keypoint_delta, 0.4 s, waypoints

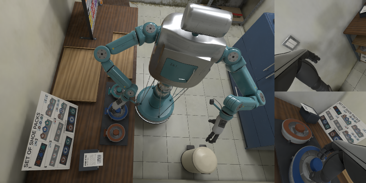R -34 1117 370, -2 100 -2, -88 -2 -47, 50, tips 16 13 124, 24 78 125, 7 78 125. L 502 906 191, 0 100 0, 27 0 96, 96, tips 15 12 123, 21 -106 124, 4 -106 125. Base. Camera 1176, 8 90 42, 100 -9 0

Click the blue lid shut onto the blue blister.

R501480500525500513475498486t499483500i500516500m500516500 L500500500 B500500500
